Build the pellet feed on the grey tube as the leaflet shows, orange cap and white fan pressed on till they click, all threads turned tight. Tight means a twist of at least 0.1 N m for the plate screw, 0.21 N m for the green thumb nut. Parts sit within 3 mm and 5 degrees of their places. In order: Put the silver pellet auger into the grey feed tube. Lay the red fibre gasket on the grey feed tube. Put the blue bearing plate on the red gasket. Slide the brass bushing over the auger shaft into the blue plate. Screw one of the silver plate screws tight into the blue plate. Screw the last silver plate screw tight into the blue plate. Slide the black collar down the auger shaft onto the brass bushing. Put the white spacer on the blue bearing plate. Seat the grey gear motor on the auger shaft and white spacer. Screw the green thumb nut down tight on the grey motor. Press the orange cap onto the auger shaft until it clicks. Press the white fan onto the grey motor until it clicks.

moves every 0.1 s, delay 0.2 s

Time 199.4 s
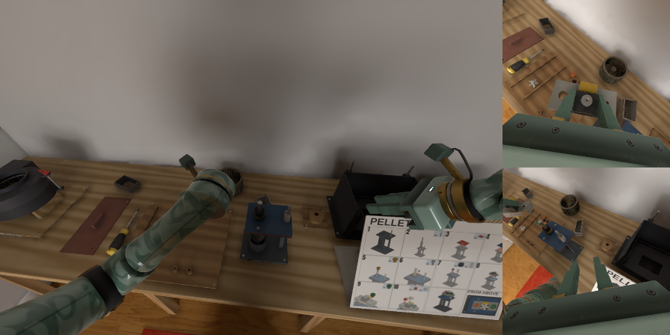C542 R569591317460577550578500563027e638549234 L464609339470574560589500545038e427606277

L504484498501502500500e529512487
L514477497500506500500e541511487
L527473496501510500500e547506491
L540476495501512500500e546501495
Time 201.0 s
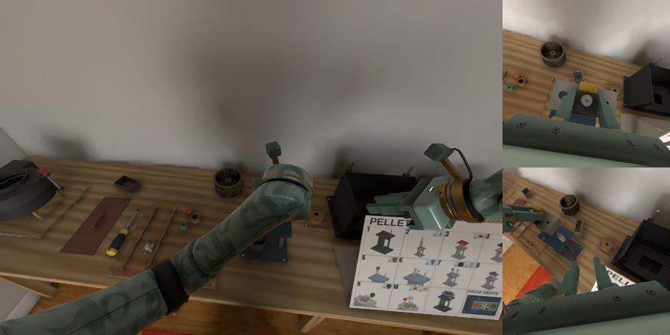C542 R569591317460577550578500563027e637549233 L515598335506574567600500491038e459603279

hold
hold
hold
hold
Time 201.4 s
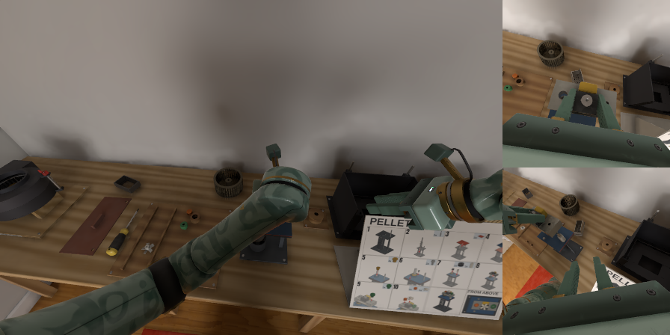C542 R569591317460577550578500563027e638549233 L516599335507574567599500490038e458603279

hold
L499497498
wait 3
L499501498
L498504498
L497505498
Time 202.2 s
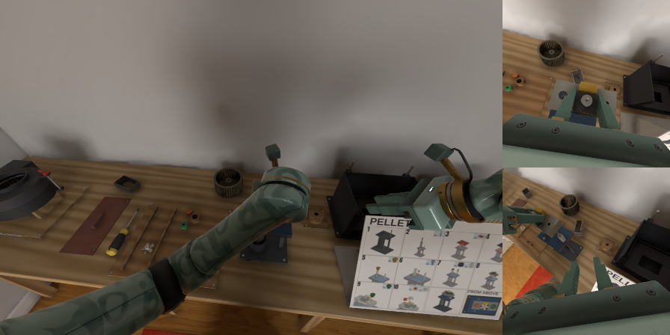C542 R569591317460577550578500563027e638549233 L515599334507574567600500490038e458603279

L498504499
L499504499
L500503499
hold
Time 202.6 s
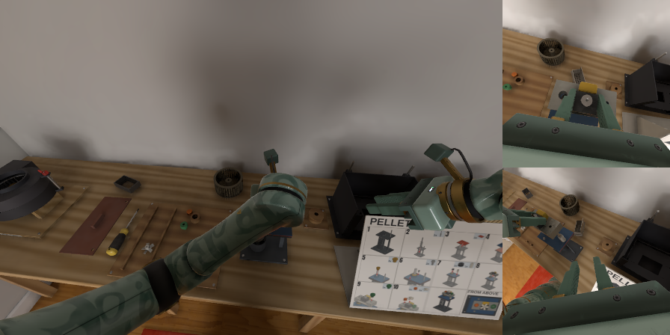C542 R569591317460577550578500563027e638549234 L515602334507574567599500490038e456604279

L499500499
hold
hold
L499502498
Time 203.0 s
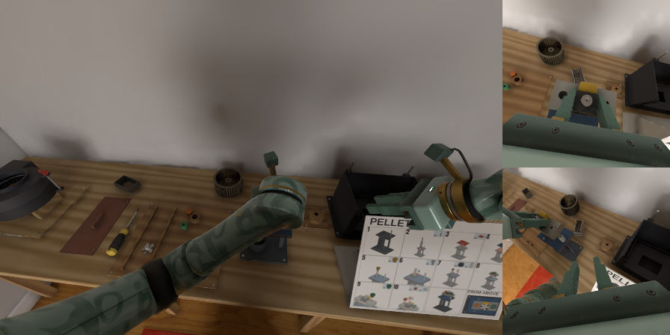C542 R569591317460577550578500563027e638549233 L515604334507574567599500490038e454604279

L499507498
L499512498
L499514498
L499512498
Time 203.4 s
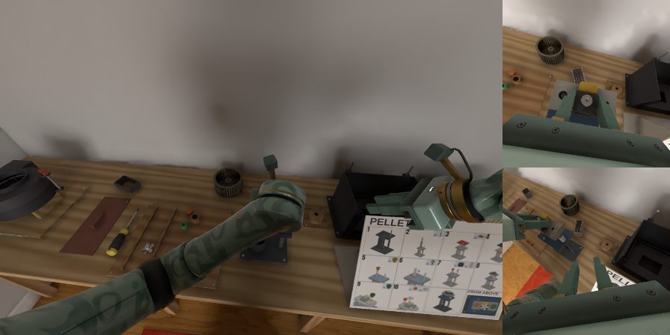C542 R569591317460577550578500563027e638549233 L515606334507574567600499490038e453604279

L499507498
L499502498
hold
L499498498
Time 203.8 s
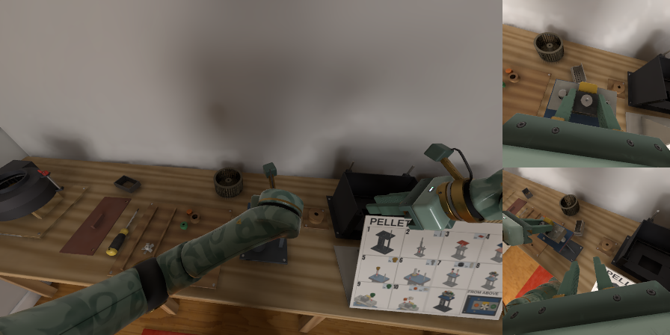C542 R569591317460577550578500563027e638549233 L515611334507574567600499490038e450605280

hold
L499500499500500501512
hold
hold
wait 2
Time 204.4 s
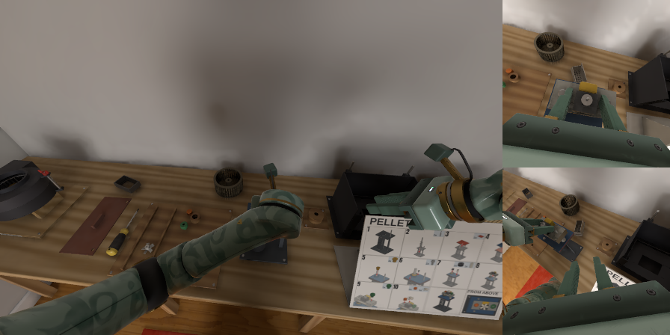C542 R569591317460577550578500563027e638549234 L515612335507574567600500490049e450605280

hold
Le495495508
Le489486520
Le485479528
Le485474531
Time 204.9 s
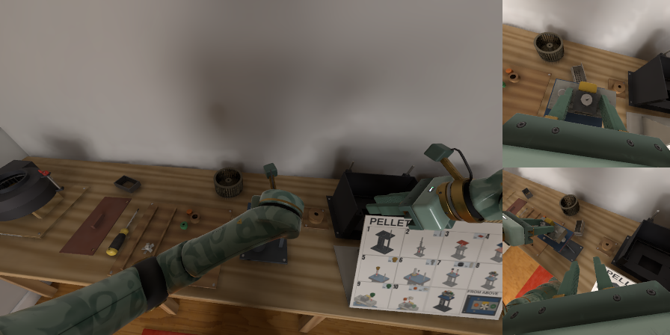C542 R569591317460577550578500563027e637549234 L515611334507574567599500490050e449604281

Le486471531
L498501499e488467530
Le490464529
Le493461527
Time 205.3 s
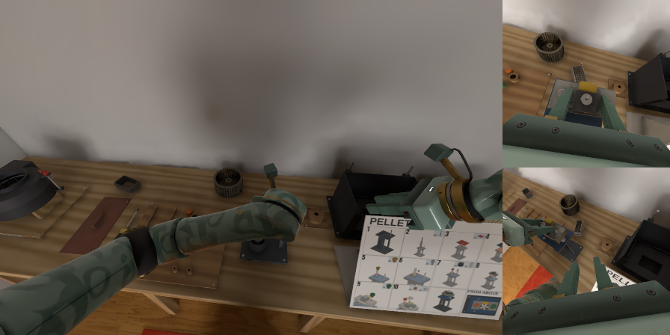C542 R569591317460577550578500563027e638549234 L515611334507574567599500490050e443594293

L497501500e495458525
Le498456522
L497498499e501462517
L496492497499499501500e501477509
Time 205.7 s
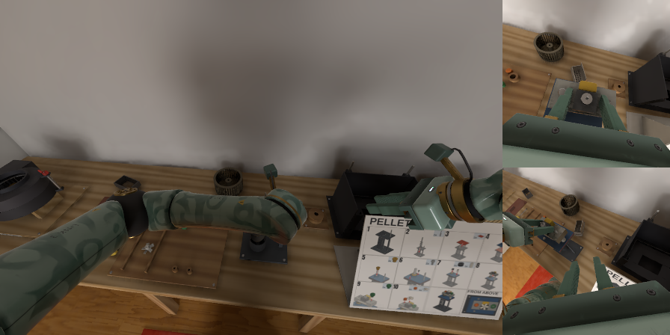C542 R569591317460577550578500563027e638549234 L515611334507574567599499490049e440577305

L496486495499497501500e504487505
L494480493499492501500
L493482495497485501500
L492484504494477501500
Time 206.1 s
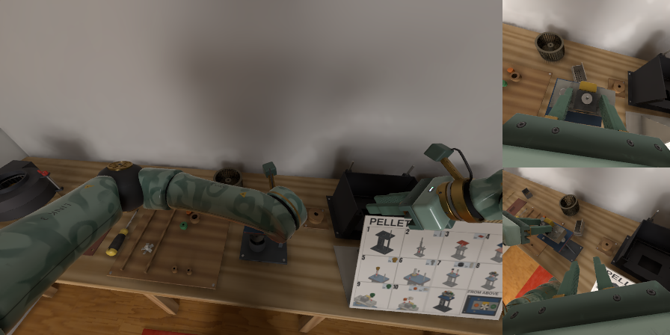C542 R569591317460577550578500563027e637549233 L514608333506574566600499491050e440567309

L489488510493471500500
L485491513493467499500
L481495514493466497500
L478499514493466496500
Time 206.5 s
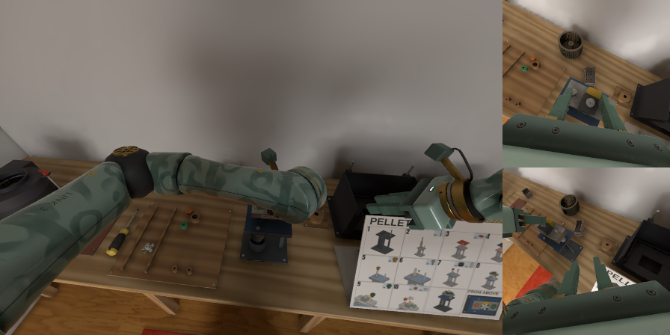C542 R569591317460577550578500563027e637549234 L511602334487579560598500522050e447559311

L476503515493465495500
L474506515493465494500e493493501
L470509514494464493500e487499501
L467512512495463493500
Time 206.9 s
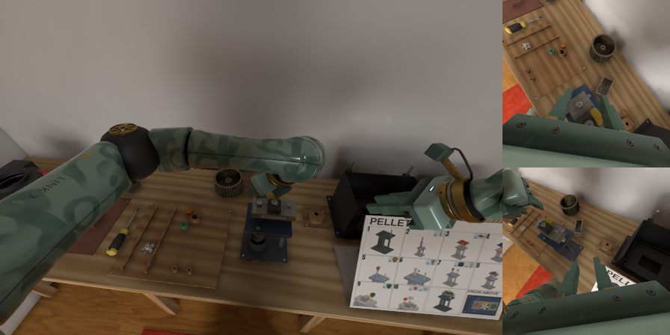C542 R569591317460577550578500563027e638549234 L502601340466586538574500567050e449549313

L465515511497463492500
L463518511498463491500
L460522510499462491500
L458524509500463491500e463518495
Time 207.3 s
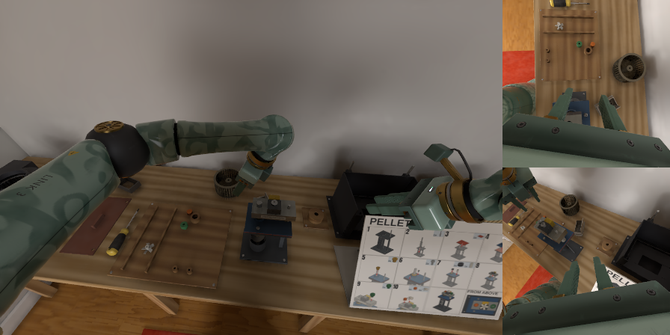C542 R569591317460577550578500563027e638549234 L489607346463592511528500596050e442549313

L457526507501464491500e460521492
L458528505502465492500
L458529504504467493500
L459531503504469494500
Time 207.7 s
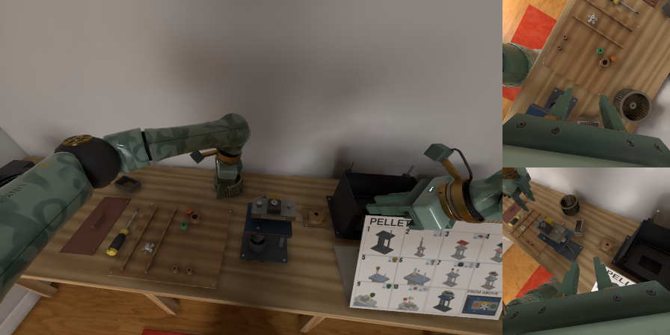C542 R569591317460577550578500563027e638549234 L471617350475597493473500596050e427556311

L460532503505470494500
L460533502505471495500
L461535500505472496500
L463537499506473496500
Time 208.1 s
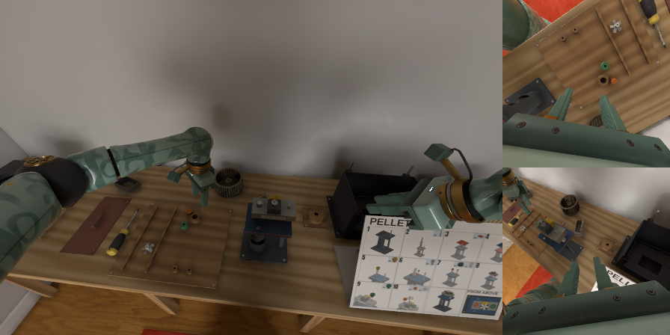C542 R569591317460577550578500563027e638549234 L453630351489599490432500573050e411562305

L467539499506475497500
L473539499506477498500
L481534499505482498500
L491524499503488499500
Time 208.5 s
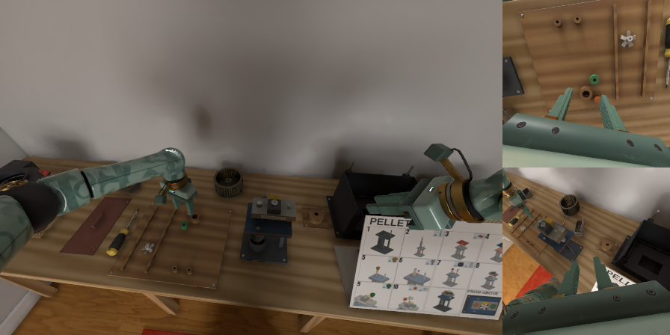C542 R569591317460577550578500563027e638549234 L437647351498600495408500540050e401569297

L497514500502494500500
L500506500501498500500
hold
hold
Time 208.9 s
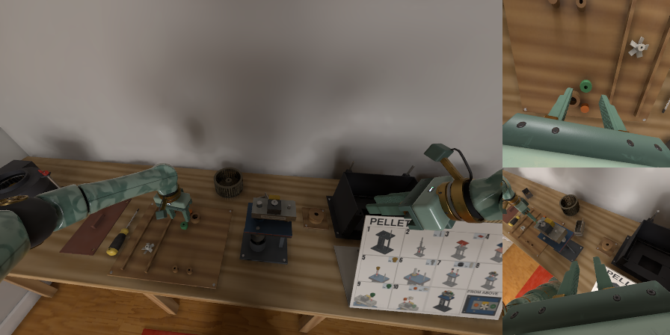C542 R569591317460577550578500563027e638549234 L432658351500600500402500521050e399574294

hold
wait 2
L501505500500500500490
L501512500
L501519500
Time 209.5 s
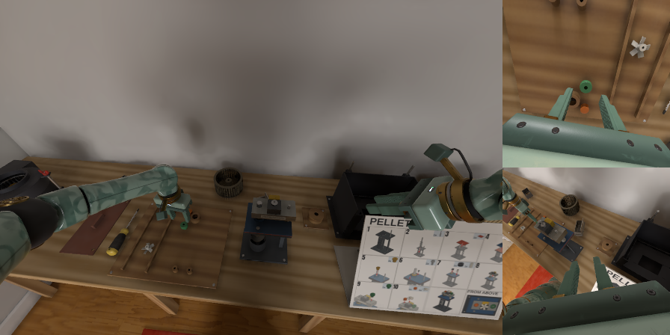C542 R569591317460577550578500563027e638549234 L432658351500600500402500521049e399574293

L500523500
L500520500
L500513500
L500506499
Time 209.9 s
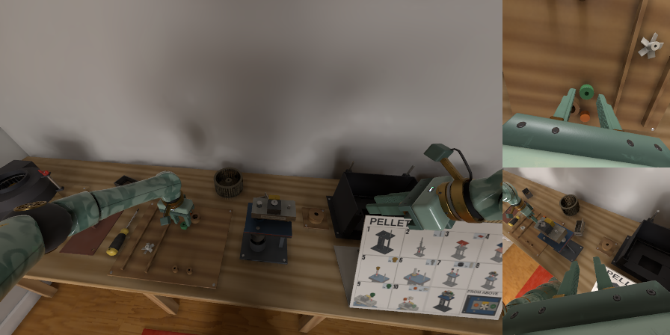C542 R569591317460577550578500563027e638549234 L432667351500600499402500521040e403578294

hold
hold
hold
L500499500500500500480
hold
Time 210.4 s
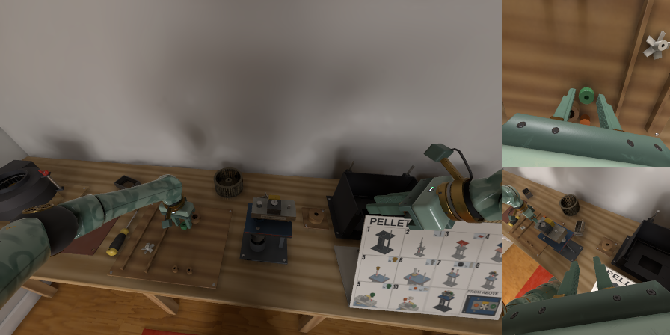C542 R569591317460577550578500563027e638549234 L432669351500600500402500521040e405580294

hold
L500500500
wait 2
L500500500500500500490
hold
L500496500
L500489500
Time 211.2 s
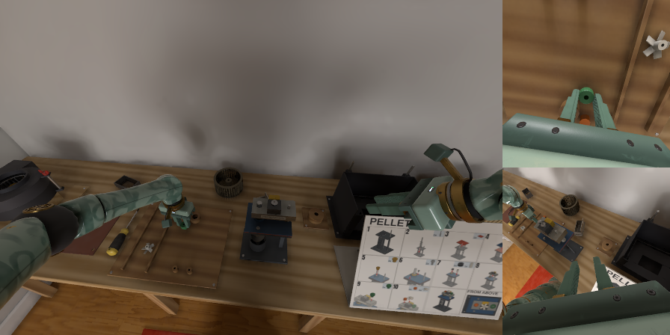C542 R569591317460577550578500563027e638549234 L432669351500600499402500521027e405580294

L502477500500499500500
L505463501500497500500
L512454502500495500500
L520452503500494500500
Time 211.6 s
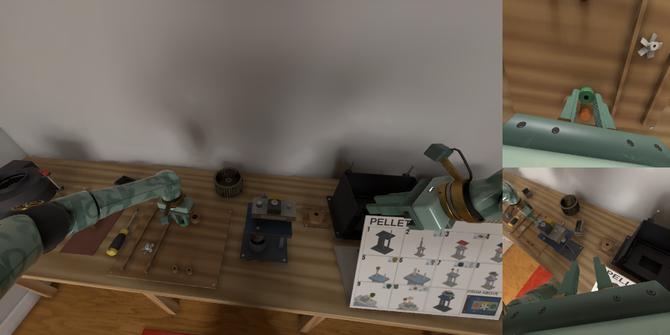C542 R569591317460577550578500563027e638549234 L433662352500600500402500520027e403578294

L527453505500493500500e502477513
L533455505499492500500
L537457504499491500500
L540459503500491500500
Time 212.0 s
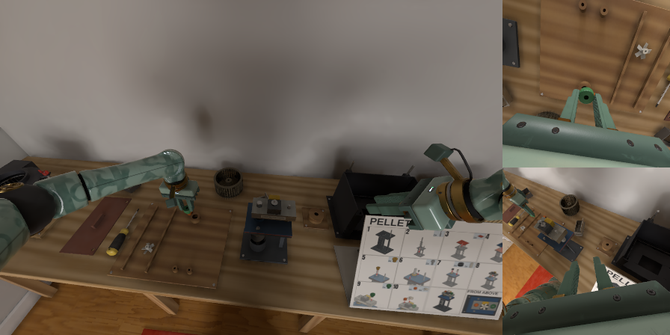C542 R569591317460577550578500563027e638549234 L442642354500600501401500510027e400569297

L541462501500491500500
L543463500500491500500
L544466499500490500500
L545467497500490500500
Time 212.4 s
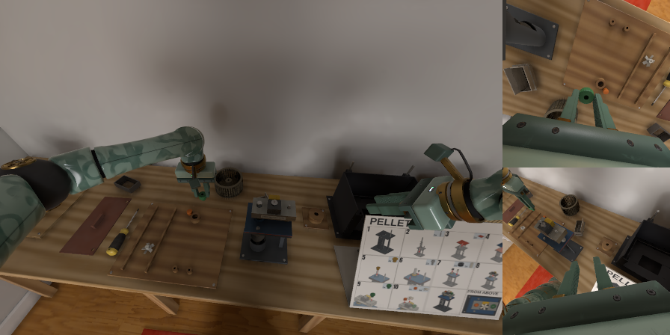C542 R569591317460577550578500563027e638549234 L460625355500600500400500497027e407561304

L546469495500490500500
L546470493500489500500
L548472490500488500500
L548474487500488500500
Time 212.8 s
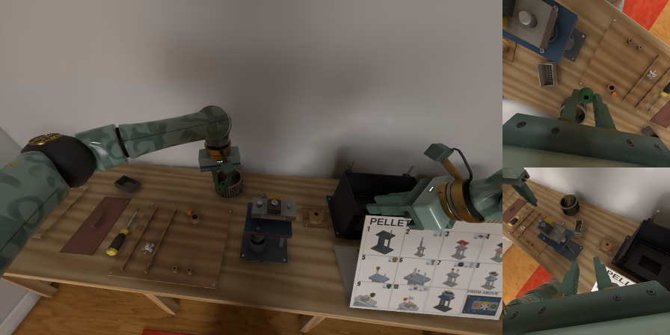C542 R569591317460577550578500563027e638549234 L479611353500600500402500482027e419553310

L548477485500488500500
L548479482500488500500
L548483478500487500500
L548487474500485499500
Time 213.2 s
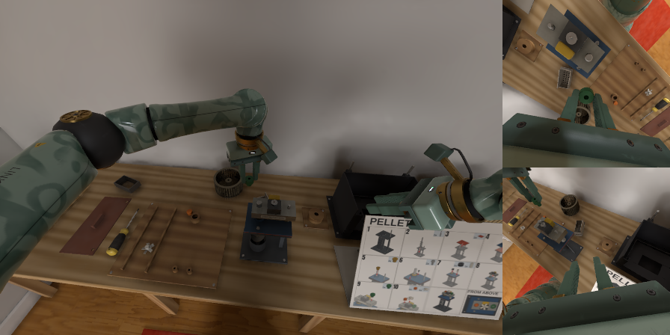C542 R569591317460577550578500563027e638549234 L500601348500600500407500464027e435544314

L543496472501485499500
L537507471501486500500
L526514477500488500500
L514516487500492499500
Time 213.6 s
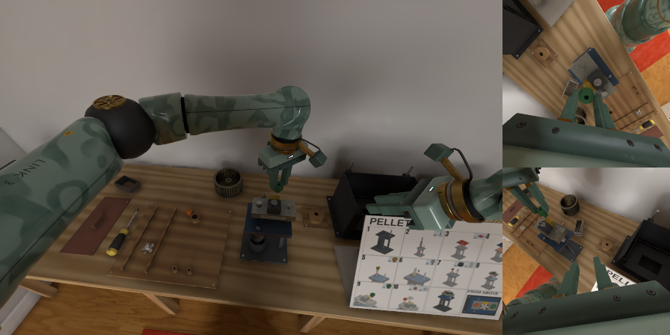C542 R569591317460577550578500563027e637549234 L520597337500600500416500445027e450538313

L504513495
L500506499500499500500
hold
hold
